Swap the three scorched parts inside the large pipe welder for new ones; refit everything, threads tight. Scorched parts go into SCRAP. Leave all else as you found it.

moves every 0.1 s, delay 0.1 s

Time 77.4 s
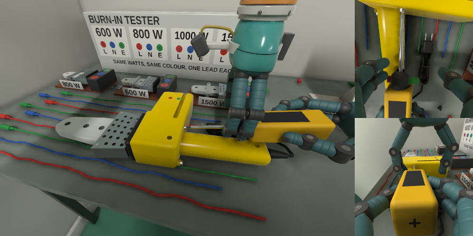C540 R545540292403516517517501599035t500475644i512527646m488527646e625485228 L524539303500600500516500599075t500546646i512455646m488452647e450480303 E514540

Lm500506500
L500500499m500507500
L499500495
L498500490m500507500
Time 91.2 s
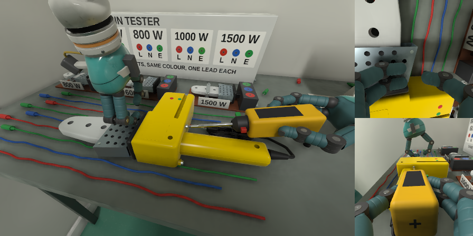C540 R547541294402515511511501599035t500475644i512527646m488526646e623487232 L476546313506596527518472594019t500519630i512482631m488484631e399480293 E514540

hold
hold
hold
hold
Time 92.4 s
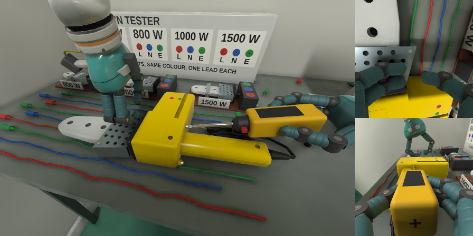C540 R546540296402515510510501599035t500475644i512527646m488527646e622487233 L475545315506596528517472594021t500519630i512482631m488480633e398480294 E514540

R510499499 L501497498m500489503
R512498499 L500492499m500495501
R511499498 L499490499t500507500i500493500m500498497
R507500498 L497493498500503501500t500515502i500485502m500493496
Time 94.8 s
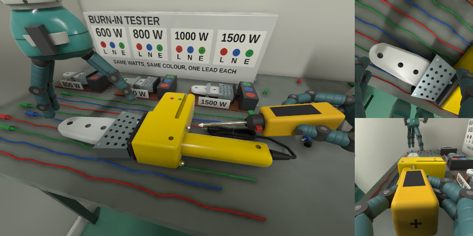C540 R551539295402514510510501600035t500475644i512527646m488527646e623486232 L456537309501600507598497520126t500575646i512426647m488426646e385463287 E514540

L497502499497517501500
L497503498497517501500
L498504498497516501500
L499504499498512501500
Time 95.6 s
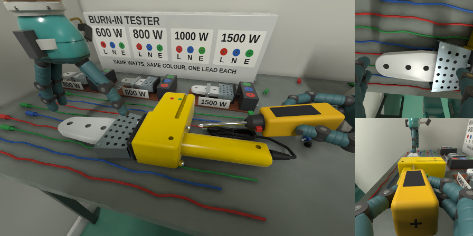C540 R551539295402514510510501600035t500475644i512527646m488527646e623486232 L454539309500600500599500483126t500575646i512426647m488426646e385463287 E514540

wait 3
R500500499
hold
hold
R499493500504499498500 L504505500
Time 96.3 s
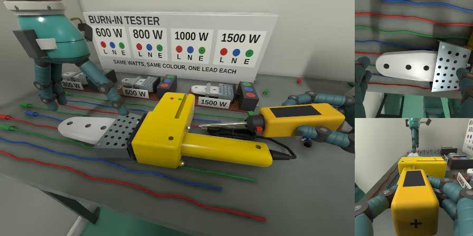C540 R551539295401514510510501600035t500475644i512527646m488527646e623486232 L454539309500600500599500483126t500575646i512426647m488426646e385463287 E514540

R498487500508499495500 L508509499500501500500
R497480500511498492500 L508510499
R496476500513497491500 L506510500
R496473501515496490500 L502508500
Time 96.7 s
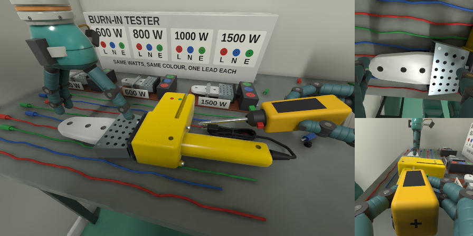C540 R550532295403523510506484599035t500475644i512527646m488527646e626478230 L457543308500600500598500482126t500575646i512426647m488426646e388466289 E514540

R495474500515495490500 L501507500
R494473500515495490500 L502504500
R494474500514495490500 L502502499
R494476500514494490500
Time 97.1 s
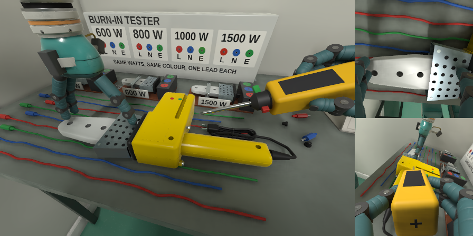C540 R548522295407535509496464593035t500475644i512527646m488527646e627467228 L457545309500600500598500482126t500575646i512426647m488426646e388468290 E514540

R494479500514493490500
R494483501513493490500
R493486501513493490500 Lt500501499
R493487500513492490500
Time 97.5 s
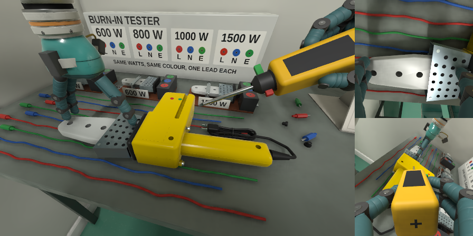C540 R545514295412548508480448583035t500475644i512527646m488527646e627459228 L458545308500600500598500482126t500574646i512426647m488426646e388468290 E514540

R493487501513492490500 Lt500502499
R492488501513491490500
R491489500512491490500
R491489500512490490500t500540479i500466486 L501500500
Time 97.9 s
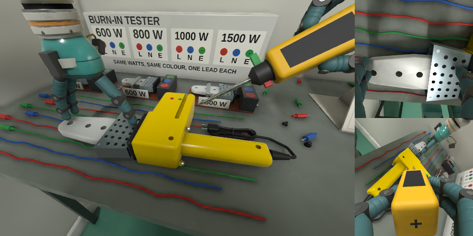C540 R542509296420559508460437567035t500475644i512527646m488527646e626453230 L457545308500600500598500482126t500574646i512426647m488426646e388468290 E514540

R491489501512490490500e493483509
R491489501511490490500
R490489501510489490500 Lt500503499
R490489501510488490500
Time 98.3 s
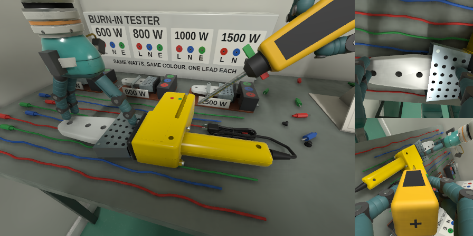C540 R538505296429570507441435548035t500475644i512527646m488527646e622446234 L458544308500600500598500482126t500574646i512426647m488426646e388468290 E514540

R490490500510488491500
R489490501510488491500
R489491501510488490500 Lt500504499
R489492501509488490500
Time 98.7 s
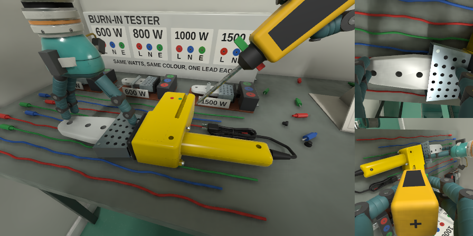C540 R534501296439579506425439526035t500475644i512527646m488527646e618440239 L458544308500600500598500482126t500574646i512426647m488426646e388467290 E514540

R489492500508487490500 Lt500504498
R488492501508486491500
R488493501508486491500
R487496501507486490500
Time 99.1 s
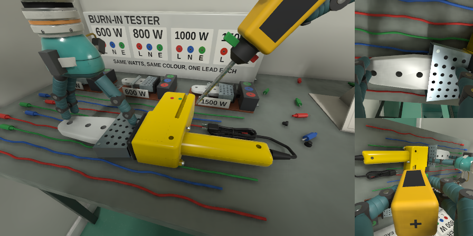C540 R528498297451587505413451498035t500475644i512527646m488527646e612436245 L458544308500600500598500482126t500574646i512426647m488426646e388467290 E514540

R487498501506486490500 Lt500505498
R487500501506486491500
R487501501506486491500
R487501501505485491500
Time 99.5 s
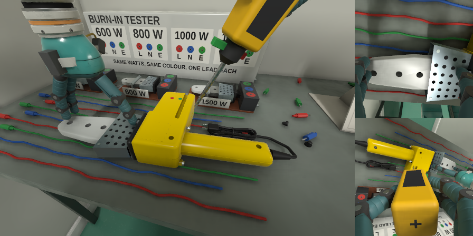C540 R523498297464593504409466475035t500475644i512527646m488527646e604433252 L458544308500600500598500482126t500575646i512426647m488426646e388467290 E514540

R486501501505485491500
R487502501504486491500
R489502501503487492500 Lt500505497
R492501501502491495500
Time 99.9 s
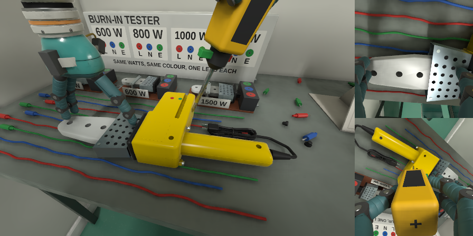C540 R517499298476597503414480454035t500475644i512527646m488527646e595430259 L458544308500600500598500482126t500575646i512426647m488426646e388467290 E514540

R496500500501495497500
hold
R500499500
Lt500505498
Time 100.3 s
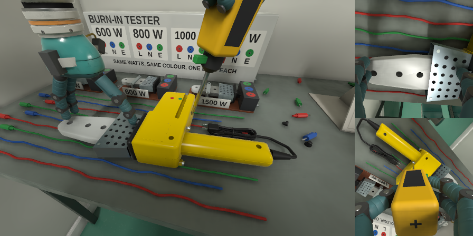C540 R516500298478598503415483449035t500475644i512527646m488527646e593430260 L458544308500600500598500482126t500575645i512426647m488426646e388467290 E514540

hold
hold
R500504500
R500509501500500501500
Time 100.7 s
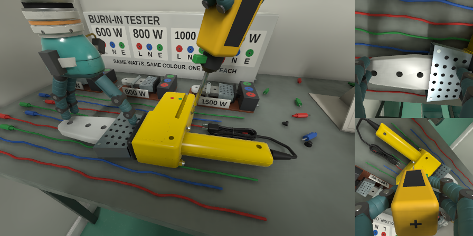C540 R516501298478598503415483450035t500475644i512527646m488527646e592430260 L458544308500600500598500482126t500575645i512426647m488426646e388467290 E514540

R500511501
R500510501500499502500 Lt500504499
R500506500
hold
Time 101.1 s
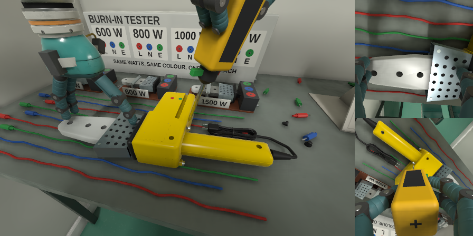C540 R516505299476597502416481449035t500475644i512527646m488527646e593433261 L458544308500600500598500482126t500575646i512426647m488426646e388468290 E514540

R500499500
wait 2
R499499500
R498500500
R498501500
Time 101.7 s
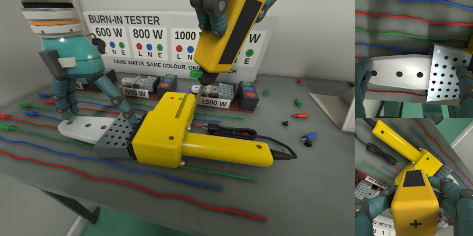C540 R515505299476597502416481449035t500475644i512527646m488527646e593433262 L458544308500600500598500482126t500575646i512426647m488426646e388467290 E514540

R499503500
R500504500 Lt500505497
R500504500
R500504500
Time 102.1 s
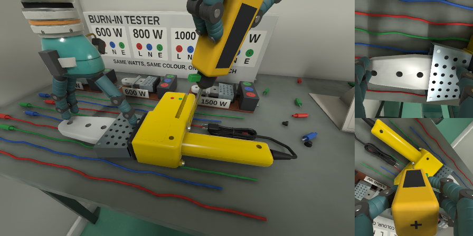C540 R515507299476597502416481449035t500475644i512527646m488527646e592434262 L458544308500600500598500482126t500575646i512426647m488426646e388468290 E514540

R500504500
R500504499
R501504499
R502504498
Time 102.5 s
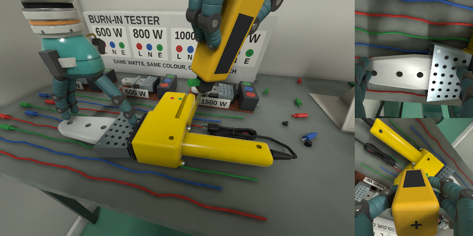C540 R515508299476597503416481449035t500475644i512527646m488527646e592435262 L458544308500600500598500482126t500575645i512426647m488426646e388467290 E514540

R503503498
R505503498
R506503498 Lt500504498
R507502498
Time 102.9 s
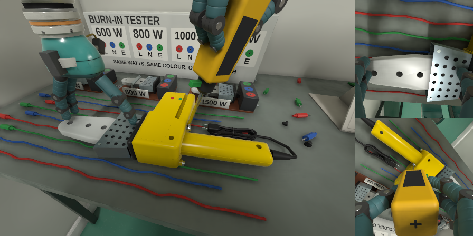C540 R516509298476597503416481449035t500475644i512527646m488527646e594435261 L458545308500600500598500482126t500575645i512426647m488426646e388468290 E514540

R507502498 Lt500504499
R507500499
R506498499
hold
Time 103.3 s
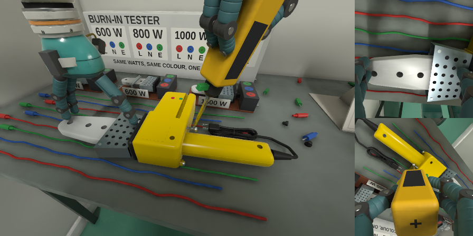C540 R519509297476597503416481449035t500475644i512527646m488527646e596435260 L458544308500600500598500482126t500576645i512426647m488426646e388467290 E514540

R501499500
Lt500502499
hold
hold
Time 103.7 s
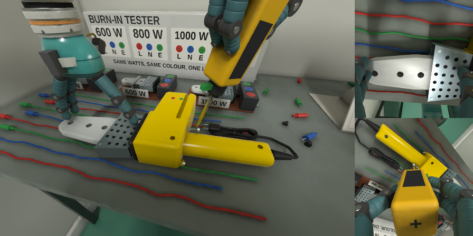C540 R520509298476597503416481449035t500475644i512527646m488527646e597436260 L458544308500600500598500482126t500577645i512426647m488426646e388468290 E514540

R499498502
R498496504 Lt500501499
R499490504
R500485502
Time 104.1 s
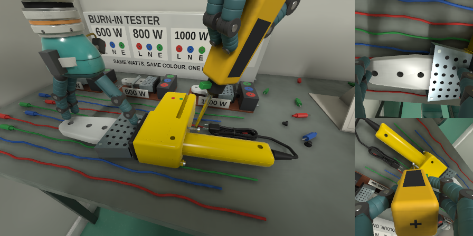C540 R519508299476597502416481449035t500475644i512527646m488527646e596435260 L458544308500600500598500482126t500576645i512426647m488426646e388468290 E514540

R500482501e498488496
R500483500e498489496
R500489500 Lt500501500
Lt500500501
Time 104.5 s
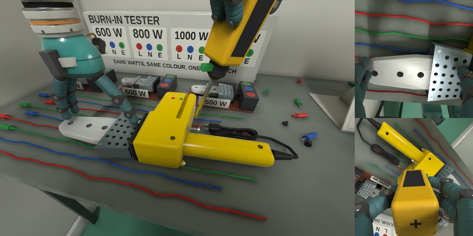C540 R519501299476597502416481449035t500475644i512527646m488527646e595431259 L458544308500600500598500482126t500576645i512426647m488426646e388467290 E514540

Lt500499500
L500500500t500499500
Lt500499500
hold
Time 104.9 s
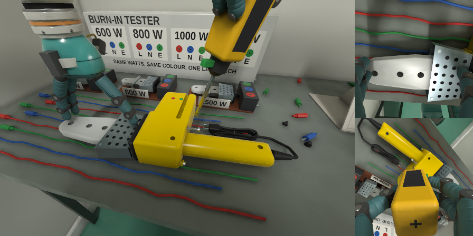C540 R519501299476597502416481449035t500475644i512527646m488527646e595432259 L458545308500600500598500482126t500576645i512426647m488426646e388468290 E514540

hold
R489494495500501497500 L498500500
R476489489499501493500 L496498500
R462490486498500489500 L495493500
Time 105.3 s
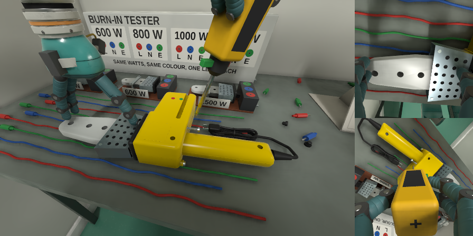C540 R514499297481598502415485450035t500475644i512527646m488527646e590428261 L457544308500600500598500482126t500575645i512426647m488426646e388467289 E514540

R456495486498500486500 L496489500t500495500i500504500m500505500
R463498487498500488500 L499486499t500488500i500512500m500512500
R475498490499500493500 L504484496t500488500m500512500
R489499495499500497500 L515486489t500490500i500510500m500511500
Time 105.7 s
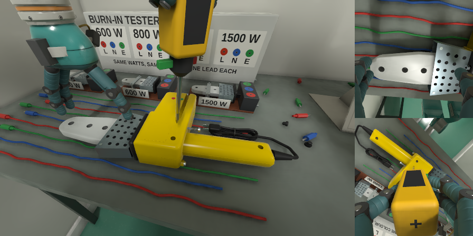C540 R499498292498600499414498450035t500475644i512527646m488527646e569423267 L457538308500600500598500482112t500565646i512436647m488436647e387464289 E514540

R498499498 L524490483t500493500i500510500m500511500e515497511
L524495482t500494500i500504500m500505500
L518498486t500494500i500503500m500504500
L510500492i500503500m500503500
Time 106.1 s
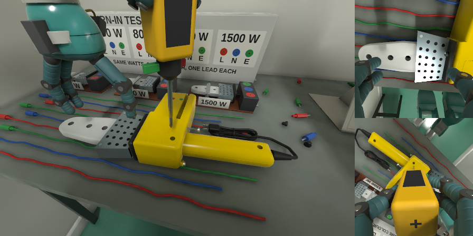C540 R498498291499600499414498450035t500475644i512527646m488527646e567423267 L465536301500600500598500482097t500558646i512444647m488444647e393464293 E514540

Lt500495501i500509500m500509500
L500500500t500502500i500502500m500502500
Lt500494500i500505500m500506500
L500501500t500500499i500498500m500497500
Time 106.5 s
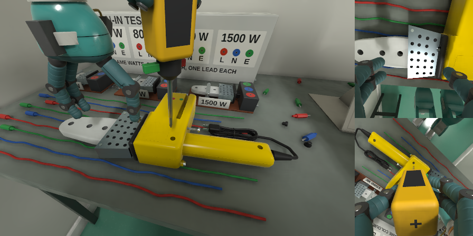C540 R498498291499600499414498450035t500475644i512527646m488527646e567423267 L467536300500600500598500482089t500555646i512448647m488450647e394465294 E514540

R500503499 L499506501
R501506498 L499511501
R501508497 L499513501
R501507498500501500500 L499512500
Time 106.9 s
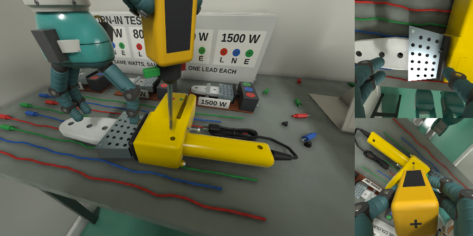C540 R499501290499600499414498450035t500475644i512527646m488527646e568424267 L466540301500600500598500482090t500554645i512447647m488447647e394467294 E514540

R501504499 L498510499
L498509499
L498510498
R500500500 L497513497
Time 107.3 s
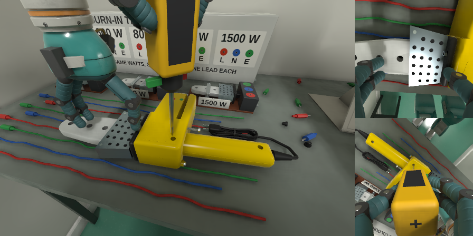C540 R499502290499600499413498450035t500475644i512527646m488527646e568424267 L466542301501600500598499482090t500554645i512447647m488447647e393468293 E514540

L496515497
L496517496
R500498501 L497517496t500499502
hold
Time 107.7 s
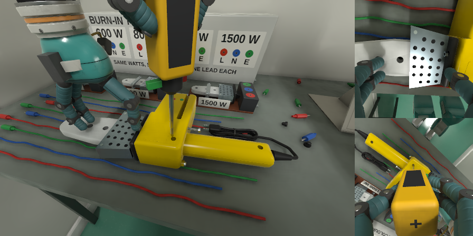C540 R500503289499600499413498451035t500475644i512527646m488527646e569425266 L467544300506600500598494482091t500556644i512447647m488447647e392469290 E514540

Lt500498503
hold
Rm500465484 Lt500497503
hold
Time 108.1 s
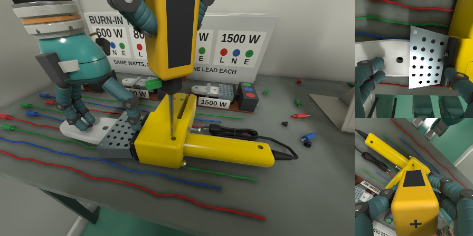C540 R500503289499600499413498451035t500475644i512527646m488527646e569425266 L467543300508600500598493482091t500555645i512447647m488447647e391469290 E514540

R501497502
R501496502 Lt500497502
R501497502
hold
Lt500496502
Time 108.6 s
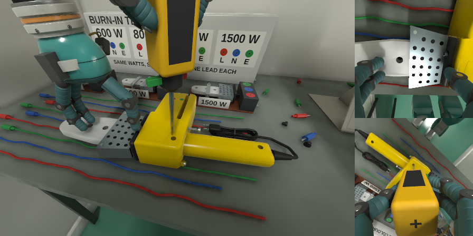C540 R499502291499600499413498450035t500475644i512527646m488527646e568424268 L466543301508600500598493482091t500555645i512447647m488447647e390469291 E514540

hold
R500500501
R500503501
R501506501 Lt500496502
R501506501
R500506501
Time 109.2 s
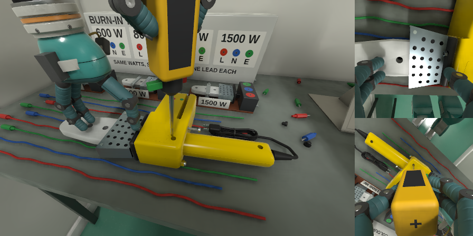C540 R499504291499600499413498450035t500475644i512527646m488527646e568426268 L466543301508600500598493482091t500555646i512447647m488447647e390469291 E514540

R500506501 Lt500495502
R501507501
R501510501
R501513501
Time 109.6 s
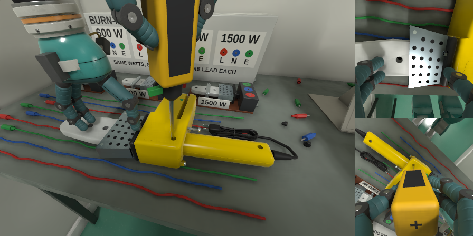C540 R501506289499600499413498451035t500475644i512527646m488527646e569427268 L468543300507600501598493482090t500554646i512447647m488447647e392469290 E514540

R500508501
R500504500
R500502501
hold
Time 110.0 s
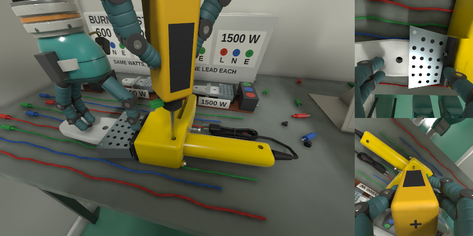C540 R499510290499600499413498450035t500475644i512527646m488527646e567428270 L466543301507600500598493482090t500554646i512447647m488447647e390469291 E514540

hold
R501501501
R501502501
R501503501
R500505501
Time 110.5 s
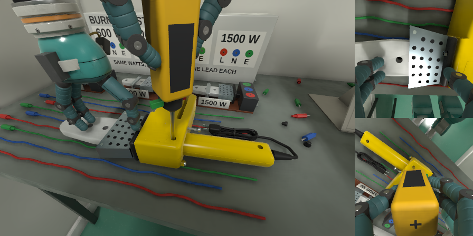C540 R499510291499600499413498450035t500475644i512527646m488527646e567428270 L466543301507600500598493482090t500554646i512447647m488447647e390469291 E514540

R500507501
R501509501
R501510501 Lt500495501
R501511501t500540478m500465486
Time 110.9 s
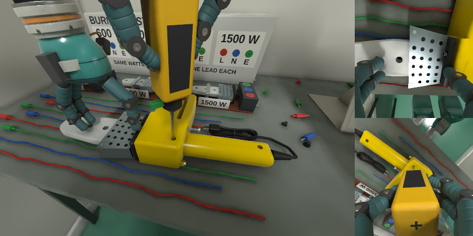C540 R501511289499600499413498451035t500475644i512527646m488526646e569429268 L468543300507600500598493482090t500554646i512447647m488447647e392469290 E514540

hold
hold
hold
hold
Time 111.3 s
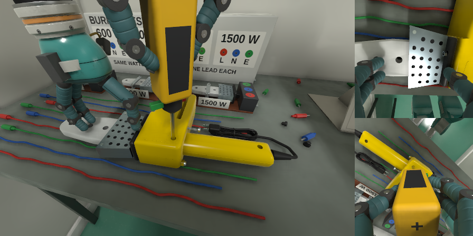C540 R500511289498600499412498452035t500475644i512527646m488527646e569429269 L468543300507600500598493482090t500554645i512447647m488447647e392469290 E514540

R502508501
R502508501 Lt500495502
hold
R502507502
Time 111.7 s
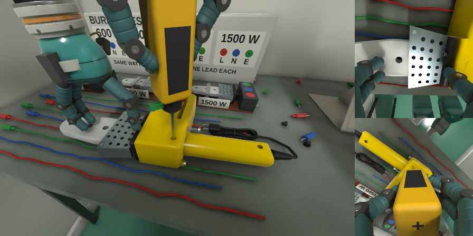C540 R499510291498600499413498451035t500476644i512528646m488527646e567429270 L466543301507600501598493483090t500554645i512447647m488447647e390469291 E514540

hold
hold
R501507502
R501507502
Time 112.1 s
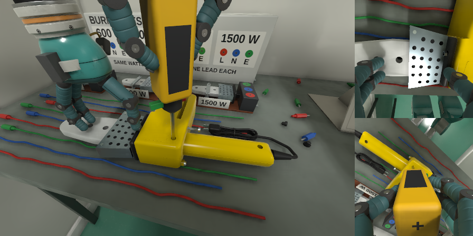C540 R500510289498600499412498452035t500476644i512528646m488527646e569429268 L468543300507600501598493482090t500554645i512447647m488447647e392469290 E514540

hold
R502507502
R502507502
hold
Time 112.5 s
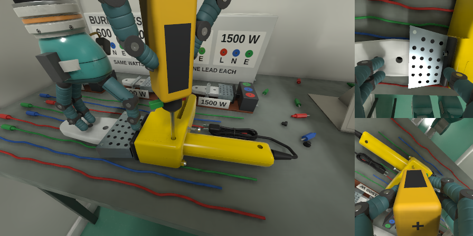C540 R500510289498600499412498452035t500476644i512528646m488527646e569428268 L468543300507600501598493482090t500554645i512447647m488447647e392469290 E514540

R501507502 Lt500495503
hold
R502507502
R502507502 Lt500495502
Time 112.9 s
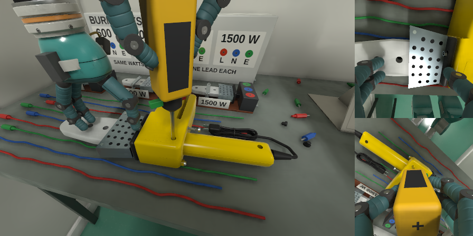C540 R500510289498600499412498452035t500476644i512528646m488527646e569428268 L468543300507600501598493482090t500554646i512447647m488447647e392469290 E514540

hold
R502507502
R501507502 Lt500495501
R501507502
